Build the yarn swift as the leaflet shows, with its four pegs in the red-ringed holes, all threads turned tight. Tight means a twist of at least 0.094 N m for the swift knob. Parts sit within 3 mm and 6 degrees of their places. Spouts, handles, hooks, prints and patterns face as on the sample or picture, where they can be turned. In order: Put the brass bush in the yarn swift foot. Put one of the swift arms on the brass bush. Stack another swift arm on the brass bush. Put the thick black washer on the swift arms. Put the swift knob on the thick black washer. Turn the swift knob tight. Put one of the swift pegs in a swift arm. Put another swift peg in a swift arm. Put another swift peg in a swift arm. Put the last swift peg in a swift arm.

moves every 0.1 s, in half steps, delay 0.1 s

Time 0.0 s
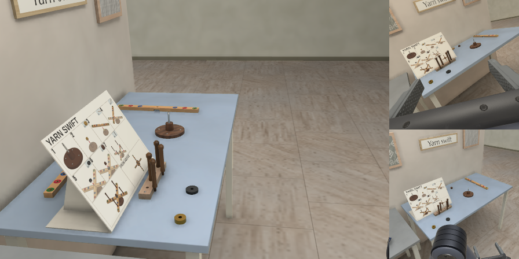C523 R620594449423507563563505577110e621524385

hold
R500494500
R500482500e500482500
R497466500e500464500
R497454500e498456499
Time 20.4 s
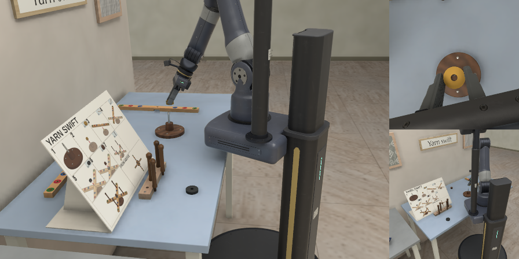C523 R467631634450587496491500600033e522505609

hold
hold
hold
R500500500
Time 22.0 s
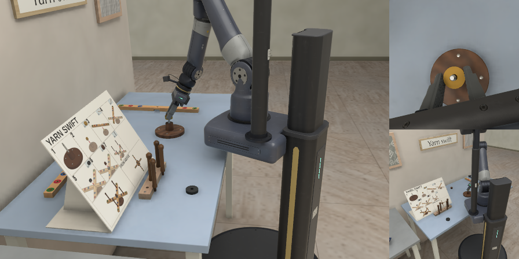C523 R465649632450586495491500600033e508515621

R500520500
R502512501
hold
R500502500
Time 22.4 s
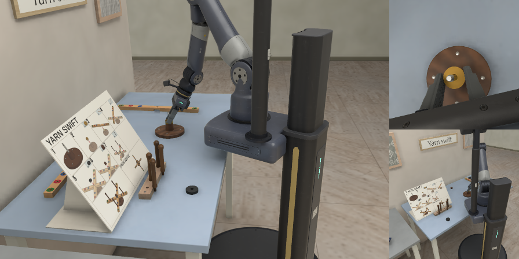C523 R465653632449586495490500600033e505519625

hold
hold
R500502500498500499515
hold
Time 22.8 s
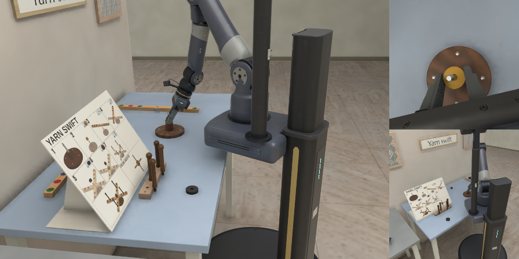C523 R465653632449586495491500600033e505519625

hold
hold
R506492500
R508480499
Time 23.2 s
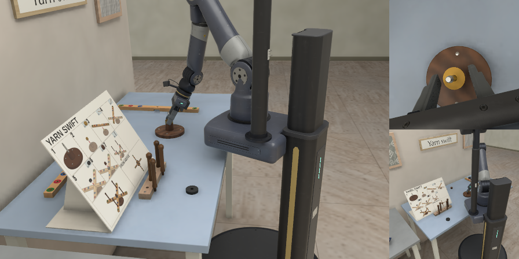C523 R465653632450586495491500600048e504519625

R513462500
R517446501
R504438495500494500503
R480438486501484498500
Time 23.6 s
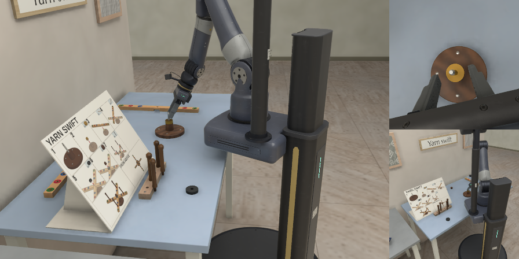C523 R467644632450586495490500600048e511513620

R451444477501474498500
R427456465501468498500
R414468456500464497500
R406474450500460497500
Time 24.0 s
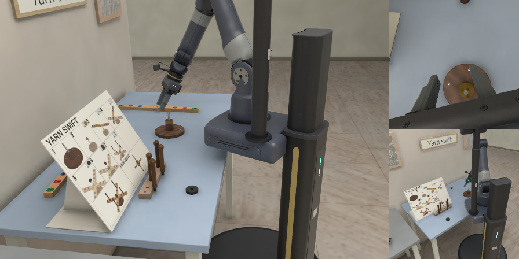C523 R455633626453587486470499595051e514508610

R408484448500460500500
R407488445500462500500
R406492444500462500500
R406496447500462500500
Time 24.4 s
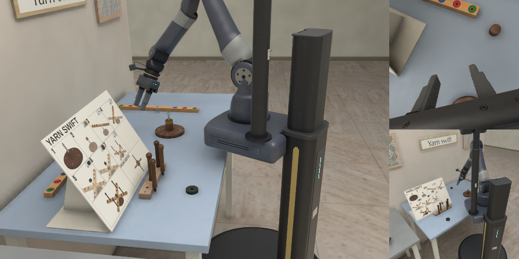C523 R434629615461588473443500582051e505511606

R406500447500462500500
R407502445500462500500
R410506442500462500500
R413510442500464500500
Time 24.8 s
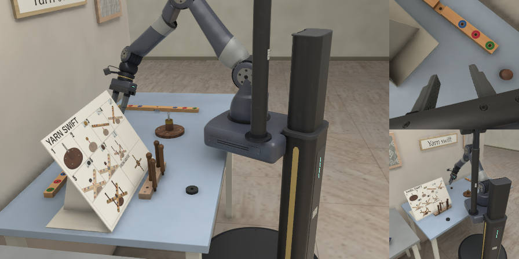C523 R413630603471589464422500563051e490520603

R411514441502464501500
R414518441502464501500
R419526437499466502500
R426534435499468502500
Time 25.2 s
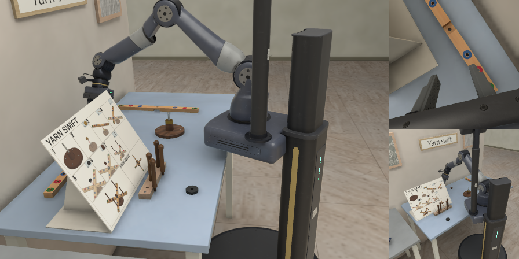C523 R392635588484589457407501536051e472539598

R438542437502472501500
R452552442502476501500
R471550457499484502500
R488536477
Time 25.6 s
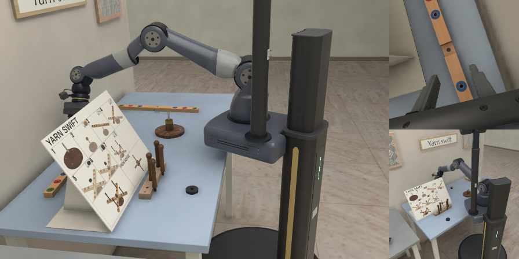C523 R381646575493589456402501518051e461558592

R496522489
hold
hold
hold
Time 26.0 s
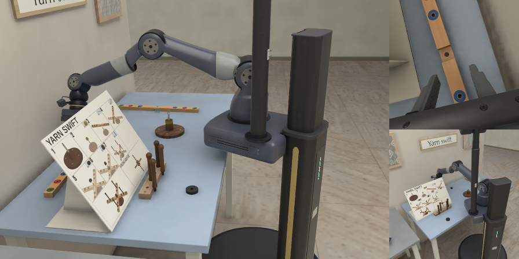C523 R380649574492589455402500518051e460560592

hold
hold
R504496501
hold
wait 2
